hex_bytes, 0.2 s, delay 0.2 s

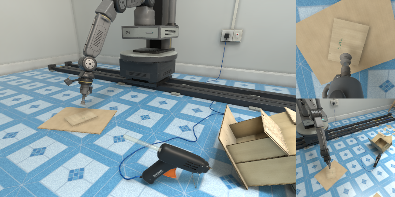R -321 343 747, -16 95 -27, -94 -6 33, 40. Base. Camera 415, 0 39 92, 100 0 0

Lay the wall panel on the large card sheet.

88E8166E27D1932802000800800800
